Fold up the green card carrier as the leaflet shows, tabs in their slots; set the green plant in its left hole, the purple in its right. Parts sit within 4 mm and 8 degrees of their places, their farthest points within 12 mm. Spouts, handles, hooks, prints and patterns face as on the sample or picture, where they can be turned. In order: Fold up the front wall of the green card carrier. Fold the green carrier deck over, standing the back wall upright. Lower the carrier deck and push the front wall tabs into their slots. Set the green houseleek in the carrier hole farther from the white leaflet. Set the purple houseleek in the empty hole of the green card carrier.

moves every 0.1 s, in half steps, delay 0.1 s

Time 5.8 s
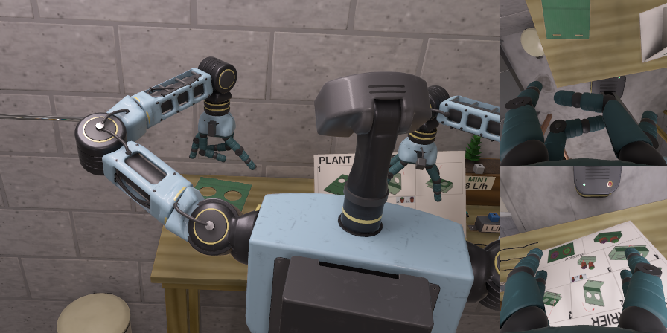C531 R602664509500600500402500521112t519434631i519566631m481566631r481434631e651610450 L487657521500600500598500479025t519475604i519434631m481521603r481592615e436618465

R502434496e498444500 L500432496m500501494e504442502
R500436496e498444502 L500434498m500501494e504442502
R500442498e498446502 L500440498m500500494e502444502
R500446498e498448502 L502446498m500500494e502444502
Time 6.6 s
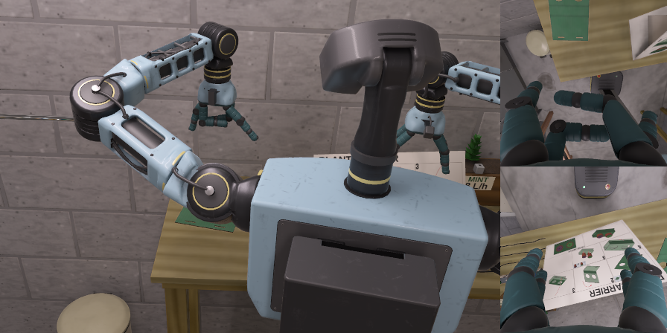C531 R602645509500600500402500521112t519434631i519566631m481566631r481434631e651592450 L487638521500600500598500479025t519475604i519434631m481522588r481592615e436600465

R502444498e500446502 L500444496e502444502
R502444498e498446502 L500444498e502444502
R500448498e498448502 L502448498e502444502
R500454496e500450502 L502454498e502448502
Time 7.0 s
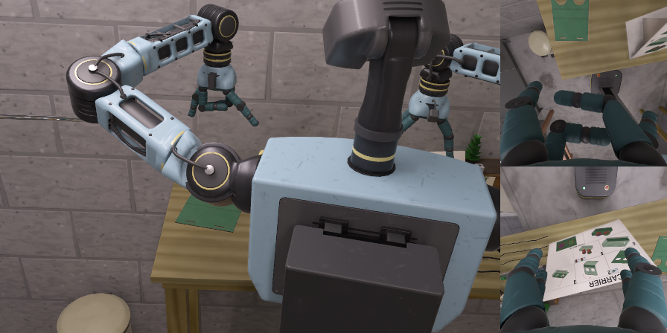C531 R602636509500600500402500521112t519434631i519566631m481566631r481434631e651582450 L486628521500600500598500479025t519475604i519434631m481522585r481592615e436591465

R500466496e502458502 L502464496e500456502
Le500472502
hold
hold
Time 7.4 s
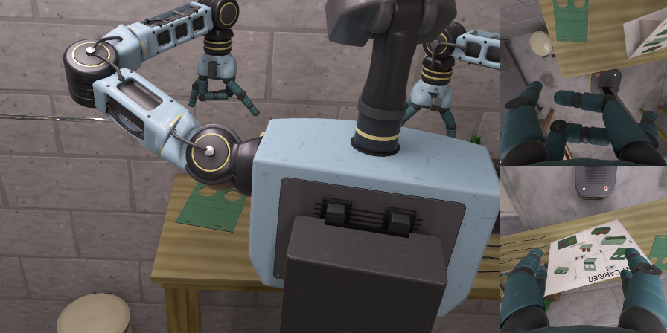C531 R602630509500600500402500521112t519434631i519566631m481566631r481434631e651575450 L487623521500600500598500479025t519475604i519434631m481522585r481592615e436583465

hold
hold
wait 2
B502499505
B507498514
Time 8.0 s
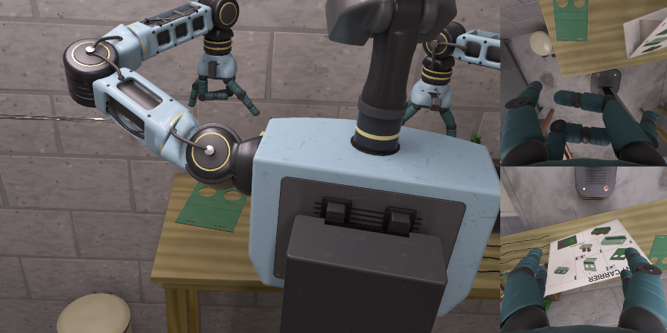C531 R602630509500600500402500521112t519434631i519566631m481566631r481434631e651575450 L487623521500600500598500479025t519475604i519434631m481522585r481592615e436583465

B512497525
B517496534
B521496544
B526495553
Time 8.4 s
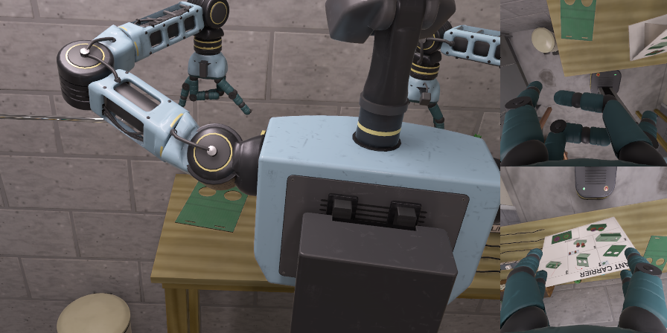C531 R596630518500600500401500514112t519434631i519566631m481566631r481434631e650575460 L480623521500600500599500486025t519475604i519434631m481522585r481592615e434583463

B530494561
B534493568
B536493574
B539493579
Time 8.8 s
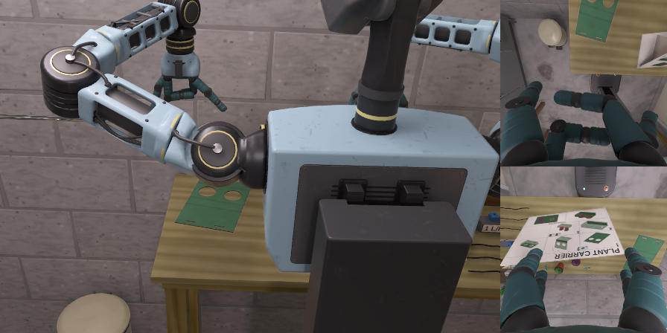C531 R579630537500600500400500496112t519434631i519566631m481566631r481434631e643575488 L465623519500600500600500504025t519475604i519434631m481522585r481592615e430583454

B540493582
B542492585
B542492586
B543492586
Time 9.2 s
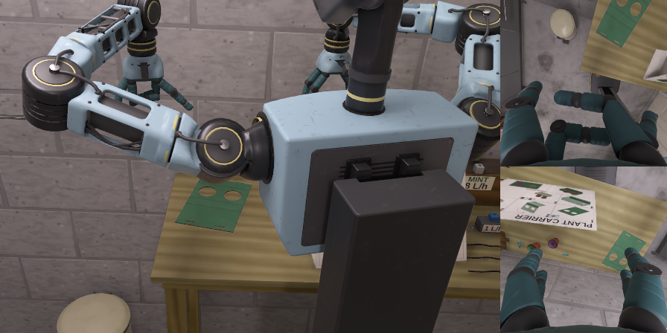C531 R552630557500600500404500473112t519434631i519566631m481566631r481434631e626575523 L445623513500600500596500527025t519475604i519434631m481522585r481592615e426583442

B542493584
B540493582
B538493578
B535493573
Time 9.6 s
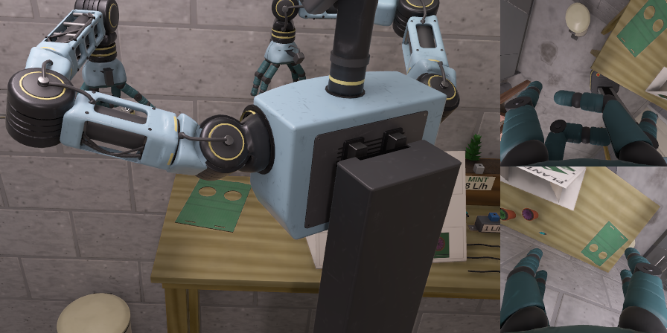C531 R521631571500600500413500451112t519434631i519566631m481566631r481434631e600575555 L427623502500600500587500549025t519475604i519434631m481522585r481592615e426583428

B532494566
B529494559
B525495551
B520495542
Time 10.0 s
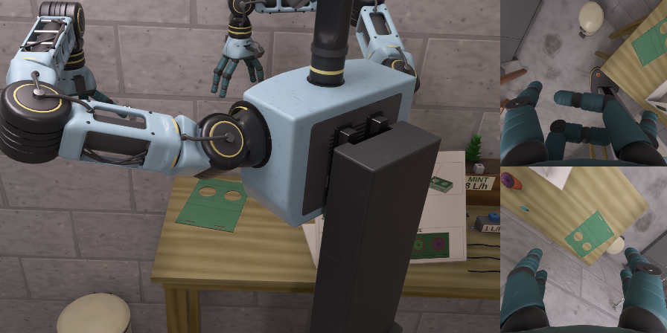C531 R495630575500600500423500436112t519434631i519566631m481566631r481434631e575574576 L416623491500600500577500564025t519475604i519434631m481522585r481592615e428583417

L503498498 B515497532
B511497522
B506499512
hold
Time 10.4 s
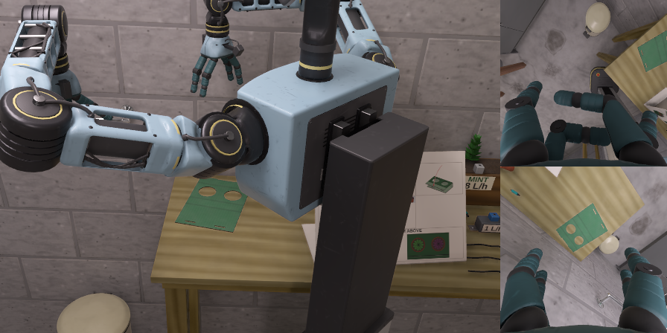C531 R483630576500600500429500429112t519434631i519566631m481566631r481434631e561574584 L411623485500600500571500571025t519475604i519434631m481522585r481592615e430583412

hold
hold
hold
hold
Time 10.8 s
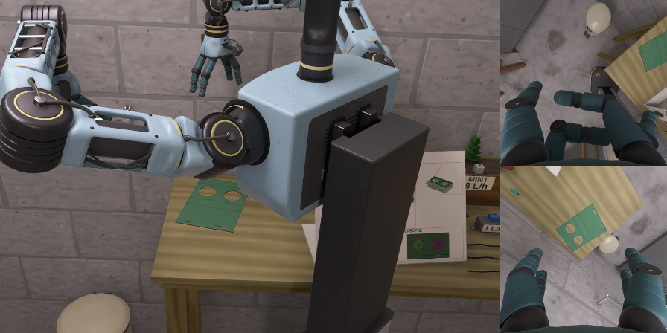C531 R483630575500600500429500429112t519434631i519566631m481566631r481434631e559574585 L411623484500600500571500571025t519475604i519434631m481522585r481592615e430583412

Rt500501500i500499500m500499500r500501500 L504502503
R502506499500498500500t500512500i500488500m500488500r500512500 L508510507504506500500
R504514498 L516520514510512502500
R505522497500496500500t500511499i500489499m500489499r500511499 L524536526516520501500
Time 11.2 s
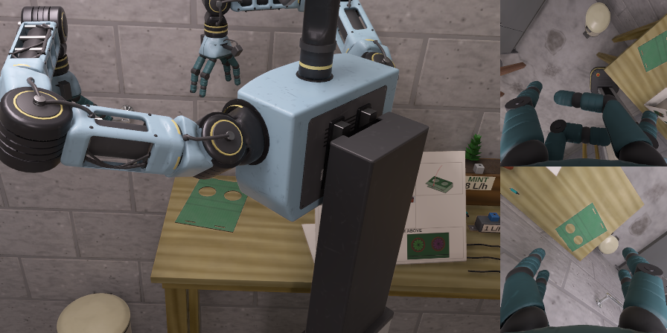C531 R483631576500600500430500429102t519441632i519559632m481559632r481441632e559575585 L411624485500600501572499570025t519475604i519434631m481522585r481592615e430583412

R505528497500494500500t500510499i500490499m500490499r500510499 L531548536519526502500
R504538498500492500500t500504501i500495501m500495501r500505501 L537562544523530502500
R504550498500488500500t500515500i500477500m500477500r500523500 L541570551529534504500
R503564496500486500500t500506500i500492500m500492500r500508500 L544576554530538503500
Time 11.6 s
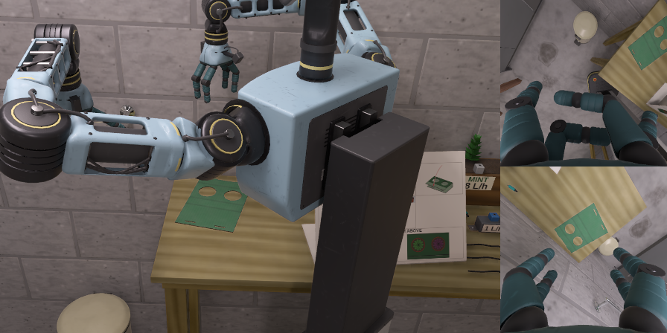C531 R483635575501600500432500427082t519451631i519549631m481549631r481451631e559576586 L415631491500600510580494560025t519475604i519434631m481522585r481592615e430586411

R505572496501484502500t500517498i500476497m500476497r500524497 L544576554532540502500
R505578496501484502500t500495500i500508499m500508499r500492499 L544576554532540502500
R505578496499484503500t500492500 L544578554532538502500
R505578496498484501500 L544578554532538502500
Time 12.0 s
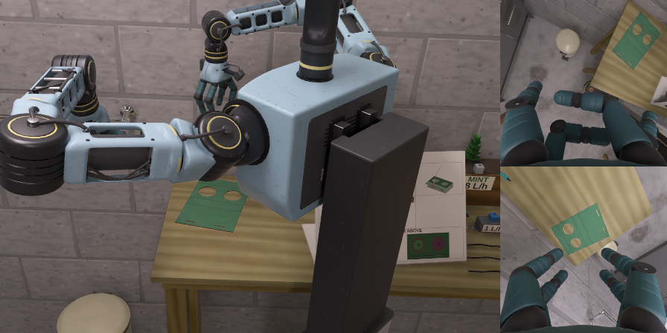C531 R483648575500600500439500421059t519461631i519536631m481536631r481464631e558581587 L423645502503596528592486536025t519475604i519434631m481522585r481592615e429591410

R505580496500484500500 L544578554532538502500
R503580496500484500500 L543578555533540504500
R503578496500484500500 L543578555533540504500
R503578496500484500500 L543578555533540504500e483530533
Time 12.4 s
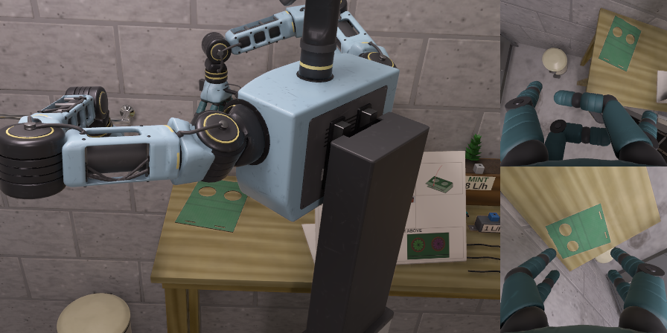C531 R483662574501600500447500415076t519454631i519546631m481546631r481454631e556587588 L430659511510590543598483512025t519475604i519434631m481522585r481592615e427595411

R505578496501484502500 L543578555532538502500
R505580496501482502500 L543580557532538502500
R505580496501482502500 L543580557530538503500
R503578496500482500500e479532497 L543580557531540505500
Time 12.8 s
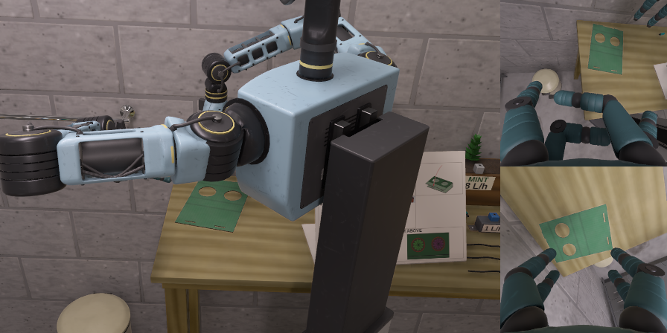C531 R483676574500600500456500410076t519454631i519546631m481546631r481454631e554592589 L437672521520581555598485487025t519475604i519434631m481522585r481592615e424599418

R503578496500484500500 L543578555533540504500
R503578496500484500500 L541580556533538504500
R504578494501484502500 L541578556533538504500
R504578494501484502500 L542580558531538505500
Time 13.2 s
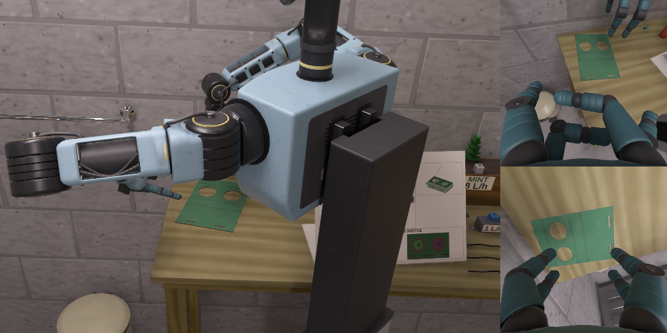C531 R483688573501600500464500407076t519454631i519546631m481546631r481454631e550598589 L443683530531572562593490465025t519475604i519434631m481522585r481592615e422608428

R505578496501484502500 L543580557530538503500
R505572496500486500500 L542580558530538503500
R503564496498486501500 L542578558532538502500
R503552496500488500500 L539574552530534503500
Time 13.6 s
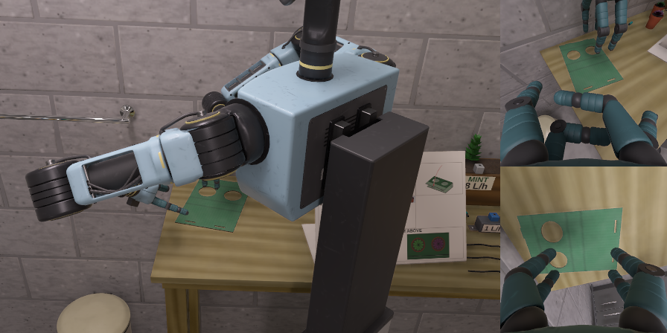C531 R484702572501600500473500404076t519454631i519546631m481546631r481454631e547605588 L451698541546561565581501441025t519475604i519434631m481522585r481592615e424625437

R504540498501492502500 L536566547528532502500
R504530498501494502500 L530556539523526502500
R503522496 L526542530517520503500
R502514499 L518526518510510502500
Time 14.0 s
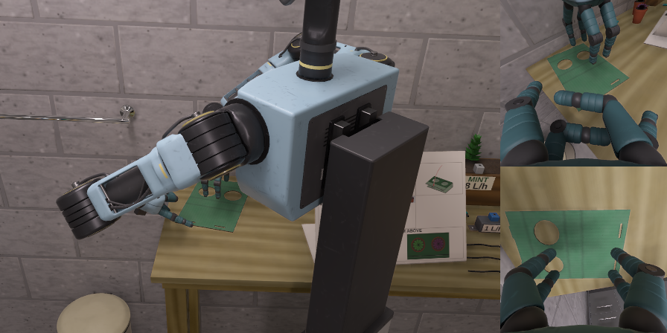C531 R484709572500600500478500402076t519454631i519546631m481546631r481454631e545610586 L457709549558551564569511428025t519475604i519434631m481522585r481592615e433641446

R502506499500498500500 L511512508505504502500
L503502501
hold
R501498497
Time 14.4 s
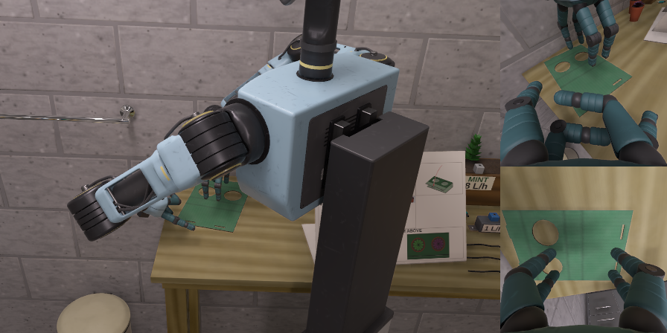C531 R484711572500600500479500402076t519454631i519546631m481546631r481454631e545611586 L458711550560549563566514427025t519475604i519434631m481522585r481592615e436645450

hold
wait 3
R503498496
L499498498
R504498498
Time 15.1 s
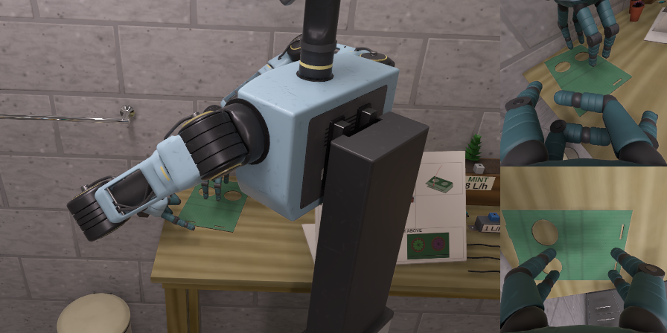C531 R484711572500600500479500402076t519454631i519546631m481546631r481454631e545611586 L458711550559549563567514427025t519475604i519434631m481522585r481592615e436645450

hold
hold
hold
R497510499
R494522501
